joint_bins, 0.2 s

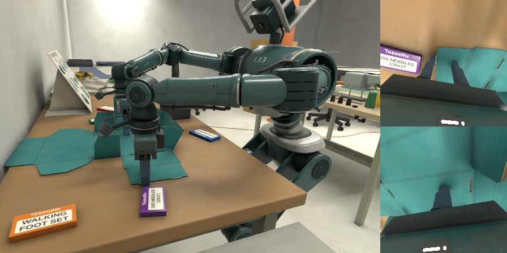R joints 100 11 -113 61 -63 71 -140, 567 -37 15, -1 17 -99, 6 -98 -17, 0. L joints 94 44 -99 76 -83 83 -154, 548 281 14, 0 -6 -100, -8 -99 6, 41. Torso joints 238. Base. Camera 619 817 319, -31 -90 -31, -95 31 4

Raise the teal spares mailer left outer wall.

128 128 128 128 128 128 128 1 127 134 132 132 131 124 125 93 128 128 128 128
